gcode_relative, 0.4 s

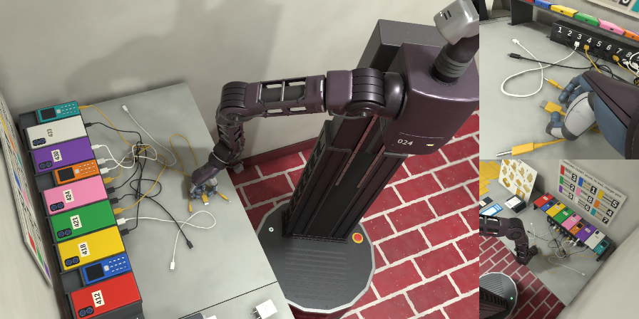R 97 -494 5, 41 12 -90, 37 -93 5, 11, tips 14 23 90, 15 56 91, 5 36 62, -8 34 55, -18 33 50. Base. Camera 853 -526 1450, -53 8 -84, -5 99 12

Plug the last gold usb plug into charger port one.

G91 G1 X-0.3 Y0.4 Z-5.5 A0.0 B0.0 C0.0 S12.7
